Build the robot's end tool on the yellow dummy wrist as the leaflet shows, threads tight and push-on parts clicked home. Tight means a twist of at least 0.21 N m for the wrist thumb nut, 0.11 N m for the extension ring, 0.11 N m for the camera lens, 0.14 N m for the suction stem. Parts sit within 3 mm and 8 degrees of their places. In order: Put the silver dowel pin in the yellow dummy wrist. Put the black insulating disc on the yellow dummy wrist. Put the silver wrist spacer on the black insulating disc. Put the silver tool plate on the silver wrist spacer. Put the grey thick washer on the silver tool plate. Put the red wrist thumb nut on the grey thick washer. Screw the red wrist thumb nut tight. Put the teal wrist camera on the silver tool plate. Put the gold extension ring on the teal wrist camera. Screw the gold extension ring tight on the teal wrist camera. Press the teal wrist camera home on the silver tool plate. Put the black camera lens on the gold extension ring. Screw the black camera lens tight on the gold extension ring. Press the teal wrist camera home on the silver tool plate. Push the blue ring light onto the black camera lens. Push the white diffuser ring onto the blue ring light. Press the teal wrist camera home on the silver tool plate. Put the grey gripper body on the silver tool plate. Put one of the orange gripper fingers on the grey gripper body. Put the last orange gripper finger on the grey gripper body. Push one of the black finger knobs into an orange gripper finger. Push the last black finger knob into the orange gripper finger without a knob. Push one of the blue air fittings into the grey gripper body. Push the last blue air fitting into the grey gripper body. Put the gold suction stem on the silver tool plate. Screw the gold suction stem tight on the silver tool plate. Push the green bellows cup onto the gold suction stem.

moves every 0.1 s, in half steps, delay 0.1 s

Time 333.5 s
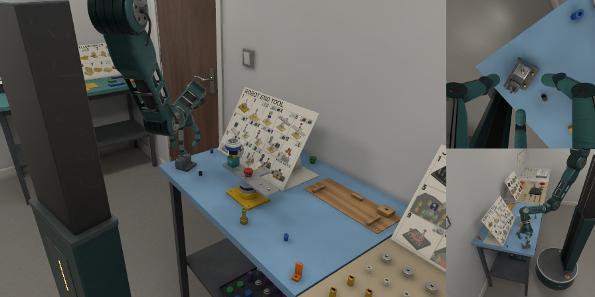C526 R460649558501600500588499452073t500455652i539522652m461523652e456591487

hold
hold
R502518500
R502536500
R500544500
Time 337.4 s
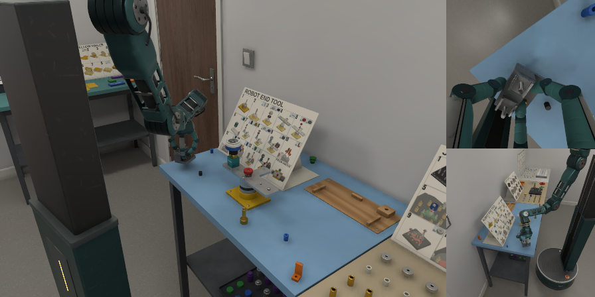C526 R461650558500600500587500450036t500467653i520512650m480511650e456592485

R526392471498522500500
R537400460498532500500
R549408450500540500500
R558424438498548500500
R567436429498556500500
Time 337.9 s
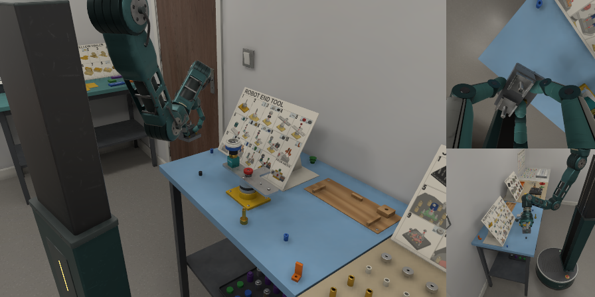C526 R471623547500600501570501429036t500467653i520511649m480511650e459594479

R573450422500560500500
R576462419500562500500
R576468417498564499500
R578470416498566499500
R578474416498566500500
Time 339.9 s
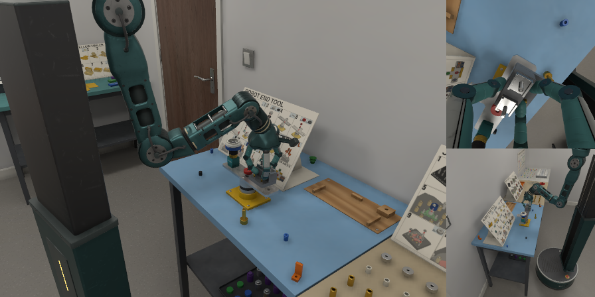C526 R531637482501600501417501445035t500466653i519511649m481511650e455599455

hold
hold
R498500500
R496502501500502500500
R498506499
R498508499
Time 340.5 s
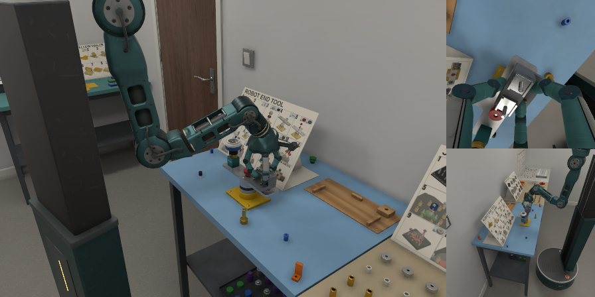C526 R531638481501600501416501445035t500466653i519511649m481511650e454599455

R500508500
R500506500
R500506500
R498508500
R498508499
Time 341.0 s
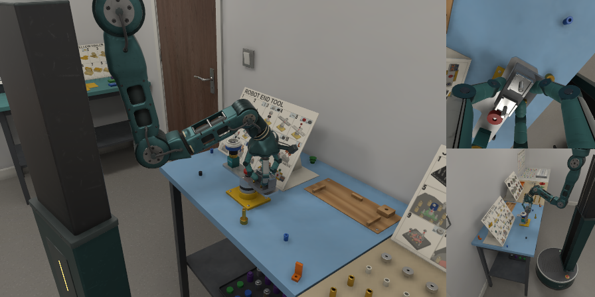C526 R531640482501600501416501445035t500466653i519511649m481511650e454599454

R500508498
hold
R500506500
R500504500500500500500
hold
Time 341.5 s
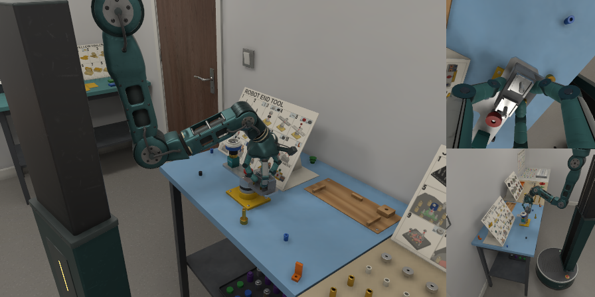C526 R531641481502600501416503445035t500466653i519511649m481511650e453599454

R502500500
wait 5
Rt500513496i492495496m509495496
Rt500501500i499500500m501499500
Rt500499500i501500500m499500500
Rt500499500i501501500m499501500
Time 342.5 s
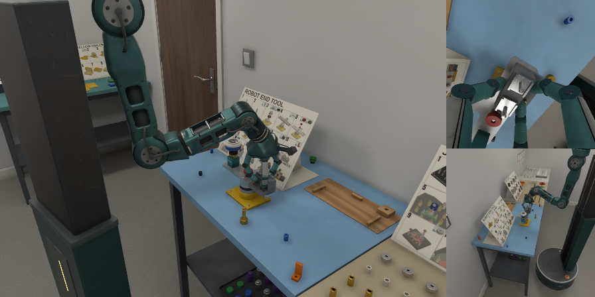C526 R531641481502600501416502445038t500464653i520512650m480512650e453599454

Rt500499500i502501500m498501500
Rt500498500i503501500m498501500
Rt500493499i512507501m488507501
Rt500491499i517510502m482510501
Rt500495499i516509502m481511501
Rt500501500i507504501m492505501
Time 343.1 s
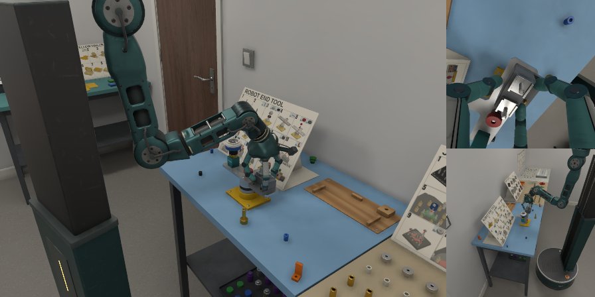C526 R531641481502600501416502445068t500456652i535520652m464521651e453599454

R498500500t500502500i501501501m499501501
hold
R498488500
R500466500m501499500
R504448491
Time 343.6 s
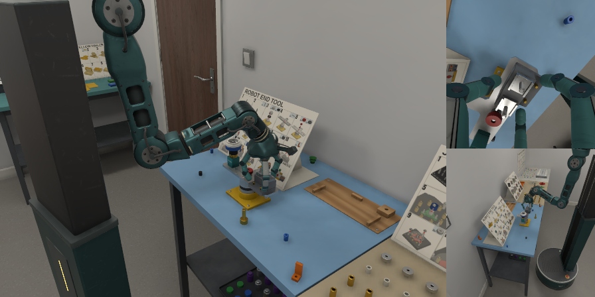C526 R531638481502600501416502445068t500458652i537521652m463522652e454599454

R508446473500498500500
R514464449500492502500
R522496424499488502500
R525522411498488500500
R526530409500488500500
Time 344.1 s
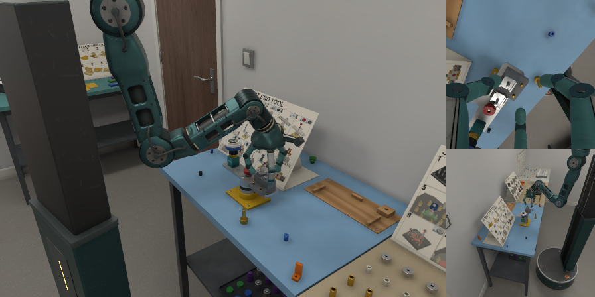C526 R534632469501600501420501440068t500458652i537521652m463521652e459598453

R526534409500488500500
R526536409498488500500
R526536409498488500500
R524534409498488500500
R524534409498488500500
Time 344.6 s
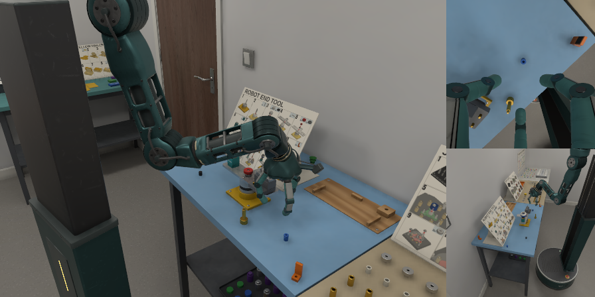C526 R541641444500600501427501431068t500458652i537521652m463521652e467596446

R526536409498488500500
R525534413498488500500
R522532418500488498500
R519528429500490498500
R515522445498492500500
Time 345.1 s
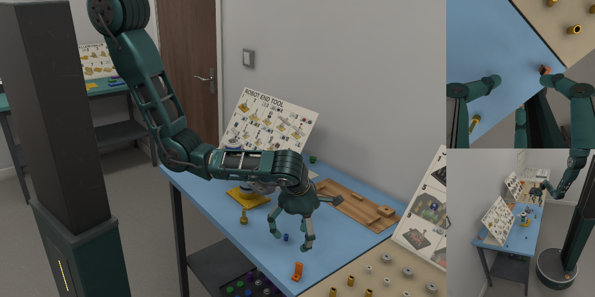C526 R548651418500600501436501423068t500458652i537521652m463521652e478591435

R511514462
R506506482
hold
hold
hold
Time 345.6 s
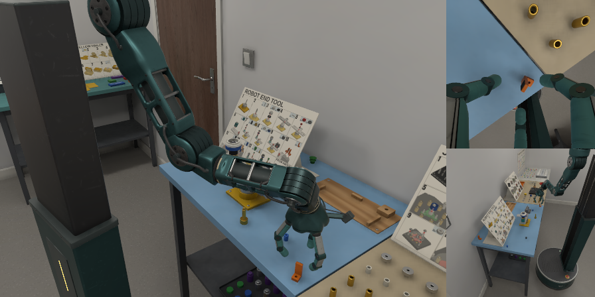C526 R550653413500600500438500422068t500458652i537521652m463521652e482589432

hold
Rt500487500i493496501m506496501
hold
Ri493496501m507496501
Ri492495500m508496500
